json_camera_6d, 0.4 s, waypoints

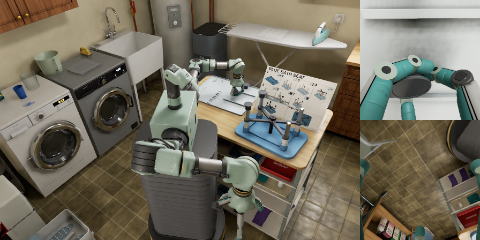R 206 331 900, 9 77 63, 19 -63 75, 142, tips 0 -82 147, 71 41 147, -71 41 147. L 406 -181 1887, 9 77 63, 99 2 -16, 18, tips 0 6 140, 11 17 134, 1 -24 138. Base. Camera 1952, -9 -77 -63
{"right": {"position": [0.206, 0.331, 0.900], "rotation": [-0.977, -0.055, 0.204, 0.192, -0.633, 0.750], "gripper": 0.142, "thumb": [0.000, -0.082, 0.147], "index": [0.071, 0.041, 0.147], "middle": [-0.071, 0.041, 0.147]}, "left": {"position": [0.406, -0.181, 1.887], "rotation": [0.135, -0.634, 0.761, 0.987, 0.018, -0.160], "gripper": 0.018, "thumb": [0.000, 0.006, 0.140], "index": [0.011, 0.017, 0.134], "middle": [0.001, -0.024, 0.138]}, "base": [0.000, 0.000, 0.000]}

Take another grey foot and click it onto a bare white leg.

{"right": {"position": [0.205, 0.331, 0.900], "rotation": [-0.977, -0.055, 0.204, 0.192, -0.634, 0.749], "gripper": 0.142, "thumb": [0.000, -0.082, 0.147], "index": [0.071, 0.041, 0.147], "middle": [-0.071, 0.041, 0.147]}, "left": {"position": [0.407, -0.180, 1.885], "rotation": [0.135, -0.635, 0.761, 0.987, 0.017, -0.160], "gripper": 0.026, "thumb": [0.004, -0.014, 0.123], "index": [-0.023, -0.008, 0.120], "middle": [0.010, 0.025, 0.112]}, "base": [0.000, 0.000, 0.000]}
